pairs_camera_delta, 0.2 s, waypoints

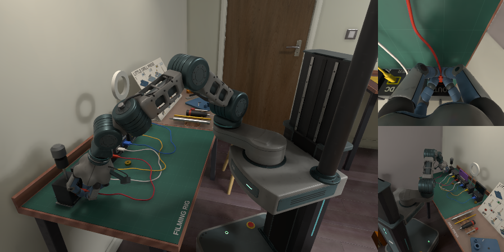R -322 209 730, -43 74 51, -79 -3 -61, 3, tips 0 -7 155, 6 0 156, 0 15 155, -16 0 156. Base. Camera 1361, 0 -89 -46

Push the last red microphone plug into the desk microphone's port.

position x=-16 y=-1 z=+5 rotation rx=-0.3 ry=+0.1 rz=+0.2 grip=-3 thumb thumb_x=+0 thumb_y=+25 thumb_z=-19 index index_x=-39 index_y=+0 index_z=-36 middle middle_x=+0 middle_y=-39 middle_z=-31 ring ring_x=+41 ring_y=+0 ring_z=-32 | base forward=+0 left=+0 turn_left=+0.0
